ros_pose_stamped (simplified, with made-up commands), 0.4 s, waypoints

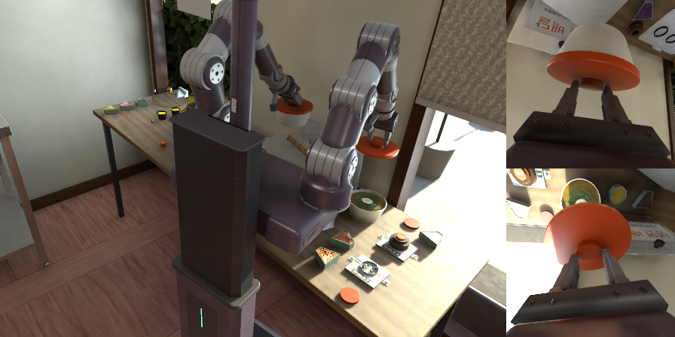R 544 -142 324, 37 4 -93, -11 99 0, 45. L 496 193 391, 76 2 -65, -2 100 0, 44. Base. Camera -706 -527 946, 68 51 -53, 62 -78 5
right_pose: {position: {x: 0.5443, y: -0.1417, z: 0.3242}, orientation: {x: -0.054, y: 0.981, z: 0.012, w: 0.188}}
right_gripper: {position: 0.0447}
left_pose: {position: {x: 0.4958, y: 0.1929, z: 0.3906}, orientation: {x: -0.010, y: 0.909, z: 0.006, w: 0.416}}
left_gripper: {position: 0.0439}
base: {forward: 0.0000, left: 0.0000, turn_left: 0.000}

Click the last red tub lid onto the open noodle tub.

right_pose: {position: {x: 0.5445, y: -0.1398, z: 0.3243}, orientation: {x: -0.054, y: 0.981, z: 0.011, w: 0.188}}
right_gripper: {position: 0.0349}
left_pose: {position: {x: 0.4956, y: 0.1951, z: 0.3910}, orientation: {x: -0.010, y: 0.909, z: 0.005, w: 0.417}}
left_gripper: {position: 0.0342}
base: {forward: -0.0005, left: -0.0065, turn_left: -0.002}
